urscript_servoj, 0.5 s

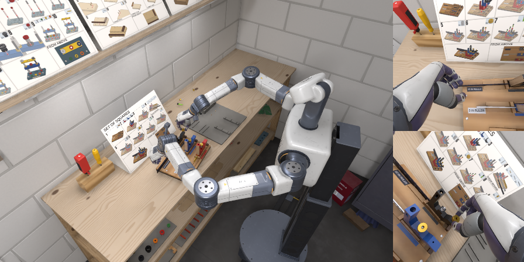R joints 94 30 -105 83 66 -52 52, 679 -103 118, 0 -1 -100, 97 23 0, 4, tips 15 36 124, 15 65 125, 7 45 62, -10 43 56, -22 42 50. L joints 86 36 -88 77 76 -62 67, 690 153 148, -13 -40 -91, -94 -25 24, 18, tips 15 -31 124, 21 -64 125, 4 -63 125, -12 -64 122, -27 -66 110. Torso joints 726. Base. Camera 172 970 1253, 26 -67 -70, -93 -36 -1
servoj([1.6347, 0.5157, -1.8284, 1.4478, 1.1443, -0.8996, 0.9108]) # right
rq_move(245) # right
set_thumb([0.015, 0.036, 0.124]) # right
set_index([0.015, 0.065, 0.125]) # right
set_middle([0.007, 0.045, 0.062]) # right
set_ring([-0.010, 0.043, 0.056]) # right
set_little([-0.022, 0.042, 0.050]) # right
servoj([1.5068, 0.6308, -1.5300, 1.3356, 1.3260, -1.0843, 1.1731]) # left
rq_move(207) # left
set_thumb([0.015, -0.031, 0.124]) # left
set_index([0.021, -0.064, 0.125]) # left
set_middle([0.004, -0.063, 0.125]) # left
set_ring([-0.012, -0.064, 0.122]) # left
set_little([-0.027, -0.066, 0.110]) # left
set_torso([0.726])
set_base([0.000, 0.000, 0.0000])

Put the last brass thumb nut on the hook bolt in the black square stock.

servoj([1.5998, 0.4217, -1.8144, 1.3079, 1.2814, -0.7887, 0.6367]) # right
rq_move(255) # right
set_thumb([0.016, 0.046, 0.121]) # right
set_index([0.017, 0.052, 0.122]) # right
set_middle([0.007, 0.045, 0.063]) # right
set_little([-0.021, 0.041, 0.051]) # right
servoj([1.5058, 0.6314, -1.5302, 1.3371, 1.3249, -1.0832, 1.1745]) # left
rq_move(206) # left
set_base([0.000, 0.000, 0.0001])
